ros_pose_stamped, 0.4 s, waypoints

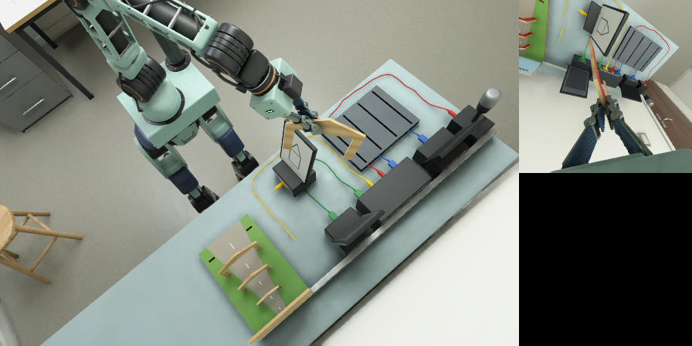R 518 230 463, 37 32 -87, -65 76 1, 5. Base. Camera 830 -12 1185, -39 10 -92, 61 77 -18
pose: {position: {x: 0.5181, y: 0.2296, z: 0.4627}, orientation: {x: -0.337, y: 0.907, z: 0.091, w: 0.235}}
gripper: {position: 0.0046}
base: {forward: 0.0000, left: 0.0000, turn_left: 0.000}

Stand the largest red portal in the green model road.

pose: {position: {x: 0.5141, y: 0.0915, z: 0.4060}, orientation: {x: -0.484, y: 0.835, z: 0.133, w: 0.225}}
gripper: {position: 0.0000}
